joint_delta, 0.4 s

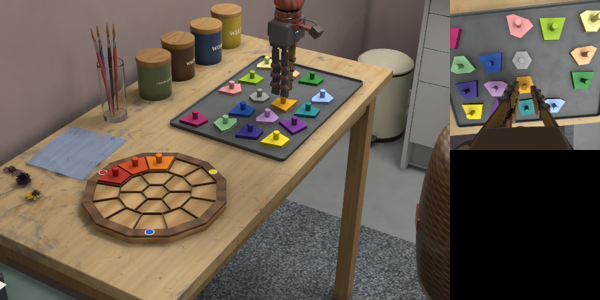R joints 35 27 29 84 0 39 -12, 535 -356 914, 1 -1 -100, -39 -92 0, 27. Torso joints 263. Base. Camera 339 1233 1721, 18 -83 -53, -98 -21 0

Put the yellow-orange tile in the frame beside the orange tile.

R499501501500500497501500 B500500500
